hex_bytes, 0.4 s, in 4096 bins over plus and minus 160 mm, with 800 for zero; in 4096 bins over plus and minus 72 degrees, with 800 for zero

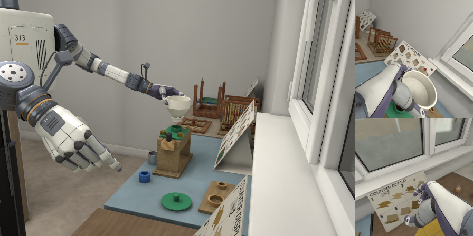R -120 230 503, 61 71 35, 49 0 -87, 40, tips 15 9 124, 15 85 125, 6 44 74, -10 40 66, -22 39 59. L 12 283 1245, 63 43 -65, -72 0 -69, 96, tips 15 18 120, 21 -105 124, 4 -102 125, -12 -99 121, -28 -99 105. Base. Camera 585, 1 28 96, 100 -5 0

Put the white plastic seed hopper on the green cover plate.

80080080080080080096580080080080080080080080080080080080080080080075A7FE8418008008000EE800800800800800800800800800800800800800800800800800800
